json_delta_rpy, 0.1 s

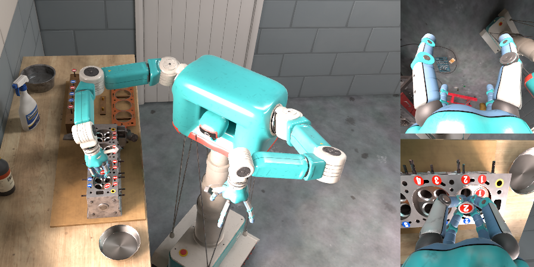R 500 -240 162, -11 23 -97, 99 -6 -13, 3, tips 0 -11 122, 7 0 123, 0 5 122, -8 0 123. L 461 278 311, 0 0 -100, 0 -100 0, 126, tips 0 73 123, 73 0 123, 0 -73 123, -73 0 123. Base. Camera 1300 597 1441, -64 -36 -68, -54 84 8

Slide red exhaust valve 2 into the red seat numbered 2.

{"right": {"position": {"x": 0.3, "y": 0.8, "z": -1.4}, "grip": 0.06, "thumb": {"thumb_x": 0.0, "thumb_y": -1.8, "thumb_z": 0.2}, "index": {"index_x": 1.6, "index_y": 0.0, "index_z": 0.3}, "middle": {"middle_x": 0.0, "middle_y": 1.7, "middle_z": 0.3}, "ring": {"ring_x": -1.7, "ring_y": 0.0, "ring_z": 0.2}}}
